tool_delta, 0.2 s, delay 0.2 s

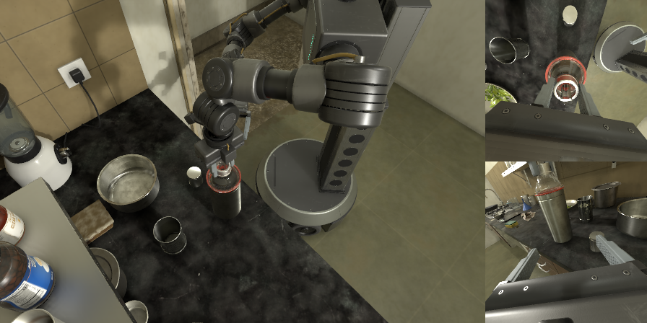R -57 833 656, -13 24 -96, -99 0 13, 110. L -57 710 450, 0 100 0, 79 0 62, 43. Camera 967, -1 84 55, 100 1 0

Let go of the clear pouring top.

R501500496500500500500 L423458499500500500490
